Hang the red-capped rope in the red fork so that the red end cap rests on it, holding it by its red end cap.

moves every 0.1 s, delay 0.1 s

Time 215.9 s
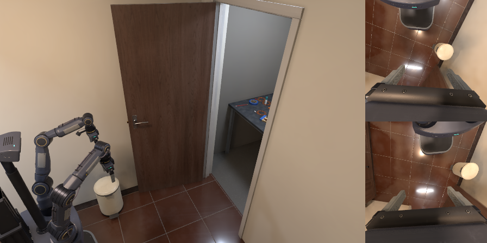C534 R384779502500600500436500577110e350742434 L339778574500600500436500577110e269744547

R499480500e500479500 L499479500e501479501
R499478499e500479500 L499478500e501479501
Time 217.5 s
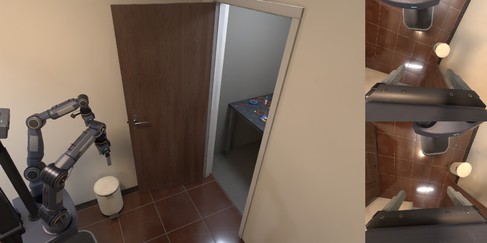C534 R384744502500600500436500577110e350706434 L339742574500600500436500577110e269708547

R499478500e501479501 L499478499e501479500
R499480500e501479500 L499480499e500479501
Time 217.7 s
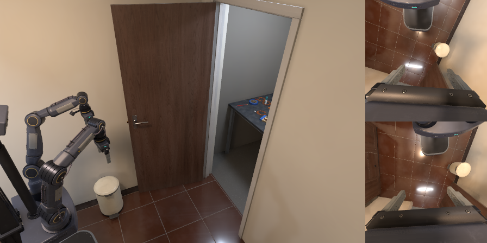C534 R384739502500600500436500577110e350702434 L339737574500600500436500577110e269703547

R499483499e500479499 L499483499e499479501
R499487499e499482499 L499487500e499482500
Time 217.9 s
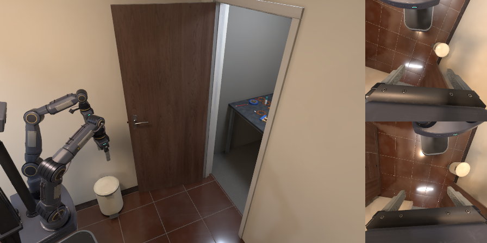C534 R384735502500600500436500577110e350697434 L339733574500600500436500577110e269699547

R499491499e500488500 L499491500e500489500
R499495499 L499495499
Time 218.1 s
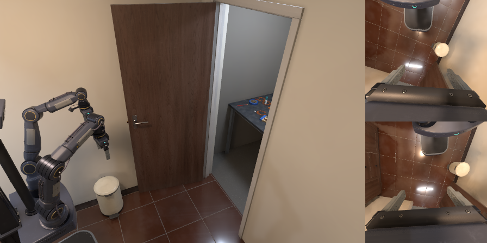C534 R384733502500600500436500577110e350693434 L339731574500600500436500577110e268694547

hold
hold
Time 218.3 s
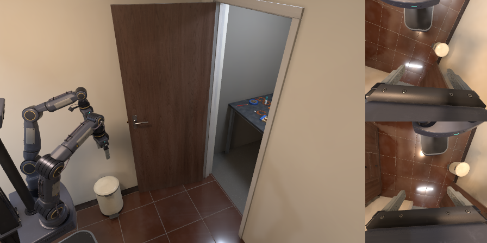C534 R384732502500600500436500577110e350692434 L339730574500600500436500577110e268693547

hold
hold
Re496498503
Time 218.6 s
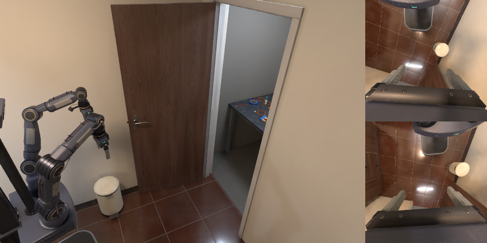C534 R384732502500600500436500577110e350692434 L339730574500600500436500577110e268693547

hold
Re491496504
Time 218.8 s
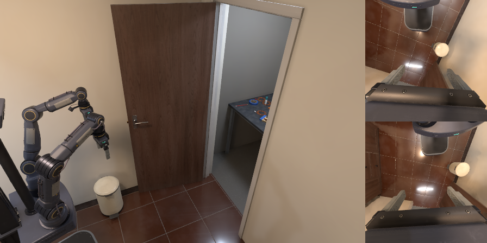C534 R384732502500600500436500577110e349692434 L339730574500600500436500577110e268693547

Re490496506
Re490497506
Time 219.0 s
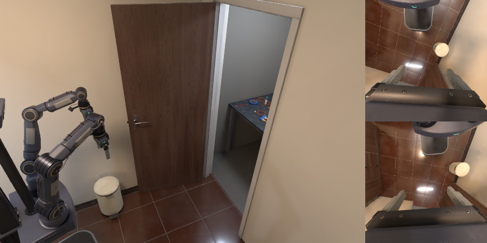C534 R384732502500600500436500577110e348691435 L339730574500600500436500577110e268693547

Re491497506
Re491497506
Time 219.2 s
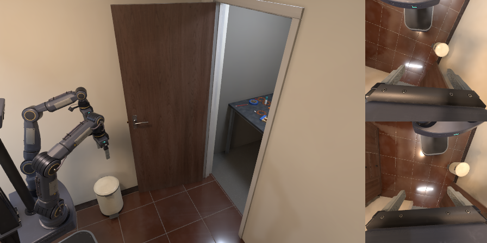C534 R384732502500600500436500577110e345690436 L339730574500600500436500577110e268693547

Re491497506
Re491498507
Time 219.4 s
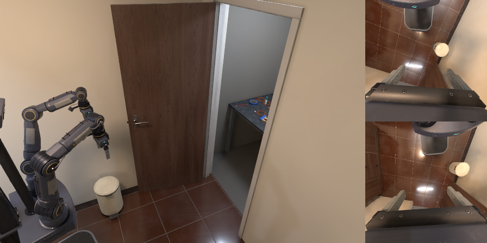C534 R384732502500600500436500577110e343690437 L339730574500600500436500577110e268693547

Re490497507
Re490497508
